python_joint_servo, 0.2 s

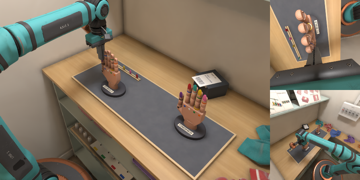R joints -30 -10 104 0 87 -78, 484 243 1023, 0 0 -100, -95 -31 0, 1. Camera 225 -632 1604, 33 68 -66, 90 -44 0
arm.servo_j([-0.523, -0.181, 1.808, -0.001, 1.517, -1.360])
arm.gripper.move(0.001)

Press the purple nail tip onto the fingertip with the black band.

arm.servo_j([-0.522, -0.179, 1.806, 0.000, 1.517, -1.361])
arm.gripper.move(0.000)
